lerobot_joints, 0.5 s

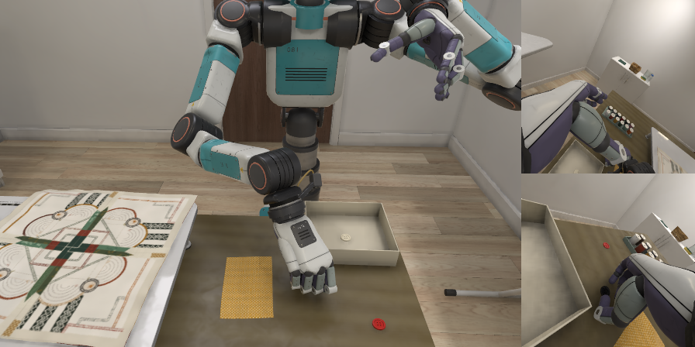R joints 55 16 -46 81 38 -69 10, 648 -6 745, 0 1 -100, 84 54 0, 11, tips 18 27 104, 17 68 106, 6 37 87, -8 31 78, -18 32 70. L joints 70 51 -35 139 43 -92 133, 524 130 1103, 57 -70 -42, -73 -67 13, 93, tips 15 10 122, 21 -103 119, 4 -105 123, -13 -106 119, -28 -101 98. Torso joints 287. Camera 1101 -67 1273, -84 -5 -54, -6 100 -1
{"right_j1.pos": 55.4, "right_j2.pos": 15.8, "right_j3.pos": -46.0, "right_j4.pos": 81.1, "right_j5.pos": 37.6, "right_j6.pos": -69.3, "right_j7.pos": 9.6, "right_grip.pos": 12, "right_thumb_x.pos": 17.8, "right_thumb_y.pos": 26.6, "right_thumb_z.pos": 103.9, "right_index_x.pos": 17.5, "right_index_y.pos": 68.1, "right_index_z.pos": 105.5, "right_middle_x.pos": 6.0, "right_middle_y.pos": 36.6, "right_middle_z.pos": 86.6, "right_ring_x.pos": -8.4, "right_ring_y.pos": 31.3, "right_ring_z.pos": 78.4, "right_little_x.pos": -18.1, "right_little_y.pos": 32.3, "right_little_z.pos": 70.0, "left_j1.pos": 70.4, "left_j2.pos": 50.7, "left_j3.pos": -34.6, "left_j4.pos": 139.0, "left_j5.pos": 43.2, "left_j6.pos": -91.9, "left_j7.pos": 133.3, "left_grip.pos": 100, "left_thumb_x.pos": 15.0, "left_thumb_y.pos": 9.7, "left_thumb_z.pos": 122.0, "left_index_x.pos": 21.2, "left_index_y.pos": -103.4, "left_index_z.pos": 119.1, "left_middle_x.pos": 4.0, "left_middle_y.pos": -104.9, "left_middle_z.pos": 122.9, "left_ring_x.pos": -12.6, "left_ring_y.pos": -105.6, "left_ring_z.pos": 119.4, "left_little_x.pos": -28.4, "left_little_y.pos": -101.5, "left_little_z.pos": 98.4, "t1.pos": 287.3}

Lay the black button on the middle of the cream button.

{"right_j1.pos": 54.8, "right_j2.pos": 15.6, "right_j3.pos": -46.2, "right_j4.pos": 80.2, "right_j5.pos": 37.3, "right_j6.pos": -68.2, "right_j7.pos": 9.2, "right_grip.pos": 10, "right_thumb_x.pos": 17.9, "right_thumb_y.pos": 28.6, "right_thumb_z.pos": 103.9, "right_index_x.pos": 17.6, "right_index_y.pos": 65.7, "right_index_z.pos": 105.1, "right_middle_x.pos": 5.8, "right_middle_y.pos": 35.9, "right_middle_z.pos": 86.1, "right_ring_x.pos": -8.4, "right_ring_y.pos": 31.7, "right_ring_z.pos": 77.3, "right_little_x.pos": -18.0, "right_little_y.pos": 32.4, "right_little_z.pos": 70.5, "left_j1.pos": 70.4, "left_j2.pos": 50.7, "left_j3.pos": -34.6, "left_j4.pos": 139.0, "left_j5.pos": 43.2, "left_j6.pos": -91.9, "left_j7.pos": 133.3, "left_grip.pos": 100, "left_thumb_x.pos": 15.0, "left_thumb_y.pos": 9.7, "left_thumb_z.pos": 122.0, "left_index_x.pos": 21.2, "left_index_y.pos": -103.4, "left_index_z.pos": 119.1, "left_middle_x.pos": 4.0, "left_middle_y.pos": -104.9, "left_middle_z.pos": 122.9, "left_ring_x.pos": -12.6, "left_ring_y.pos": -105.6, "left_ring_z.pos": 119.4, "left_little_x.pos": -28.4, "left_little_y.pos": -101.5, "left_little_z.pos": 98.4, "t1.pos": 287.3}
